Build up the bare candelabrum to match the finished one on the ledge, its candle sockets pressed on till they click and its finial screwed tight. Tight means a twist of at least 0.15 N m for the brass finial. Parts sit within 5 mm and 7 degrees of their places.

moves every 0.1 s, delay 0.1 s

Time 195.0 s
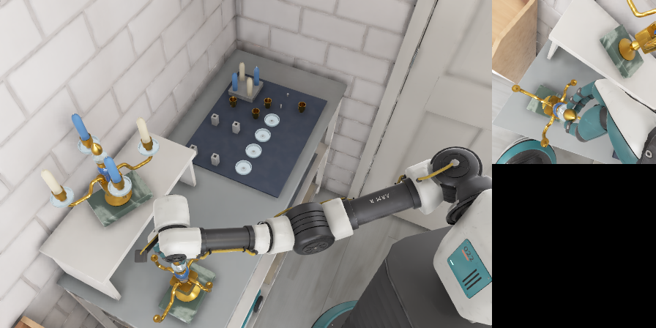C554 R452755359532591474428541556019t515529624i524563626m506564625r491540559l479540553e533719361

R506498501500555499500
R506498500500555499500t502512497r499501498l500501499
R506498499500554499500
R506498499500551500500
R505498499500532500500r500502499l500501499
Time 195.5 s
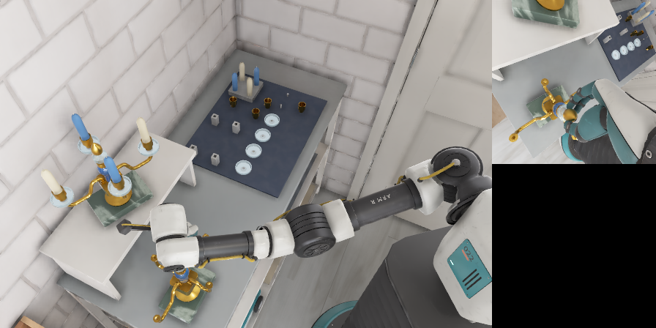C554 R453755359496591459509541591019t515529624i524563626m506564625r490541557l479541552e532715358

R503498499500513500500
hold
hold
Rt502509497i499495498m500497499
R502498499500499500500t501503500i500498500m500499500
Rt500499500i500501500m500501500
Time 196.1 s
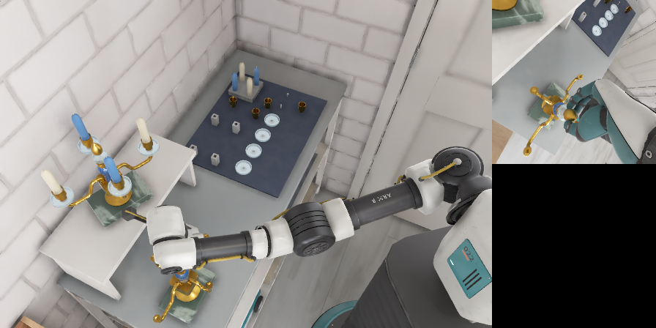C554 R453755359484591462535541584019t515529624i524563625m506564625r490543556l478542551e532713358

R501498499500495500500t500497500i500503500m500503500
R500499500500478500500t500495500i500505500m500505500
R499499500500460500500t500495500i499507500m500507500r500498504l500498503
R498499500500449500500t500497500m500504501r500499504l500499503
R497498499500446500500i499502500r500498507l501498506
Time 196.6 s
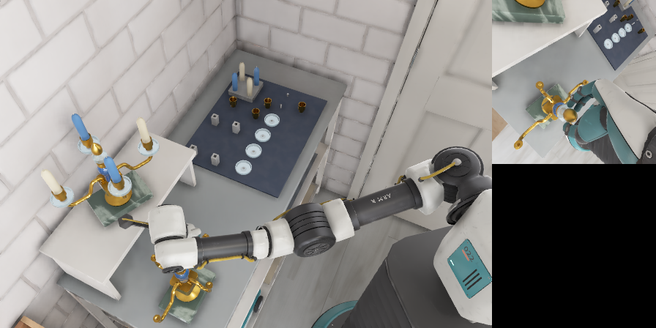C554 R453755359494591460516541590027t515525624i525567626m506568625r490543556l478542551e532715358

R498498498500446501500l500499502
R498498497500446501500r500500504l501498503
R499498496500445500500r500500502l501499503
R500498496500446500500r500500502
R500498495499445501500r500500502l500500502
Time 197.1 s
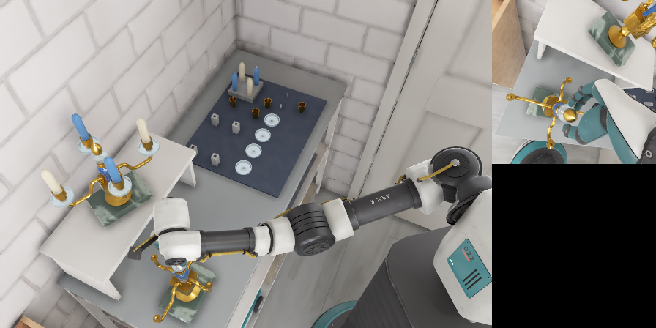C554 R452755359533591475428541556033t515523624i523571626m506571626r490541564l479539557e533719361

R501498495499446501500
R502498496500446501500r500500501l500500501
R503498496500446501500
R503497495500445500500
R504498496500446500500
